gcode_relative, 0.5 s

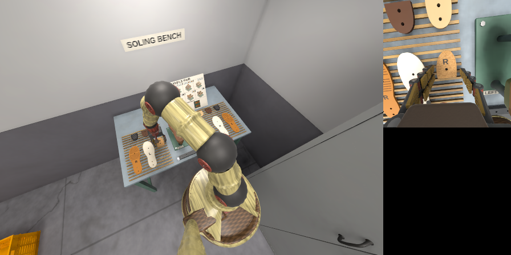R 543 210 34, 0 0 -100, -8 -100 0, 69. Base. Camera 42 166 956, 48 -22 -85, -41 -91 0

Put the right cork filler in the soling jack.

G91 G1 X-0.1 Y0.8 Z-14.2
